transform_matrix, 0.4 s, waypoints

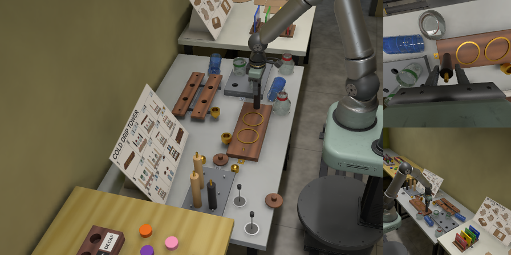R 436 -55 128, 0 0 -100, 5 100 0, 39. Camera 178 1348 1217, 28 -69 -67, -95 -30 -8
matrix: -0.999 0.049 0.001 0.436 0.049 0.999 -0.004 -0.055 -0.001 -0.004 -1.000 0.128; gripper: 0.039

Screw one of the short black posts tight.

matrix: -0.998 0.059 0.000 0.436 0.059 0.998 -0.003 -0.056 -0.001 -0.003 -1.000 0.128; gripper: 0.000
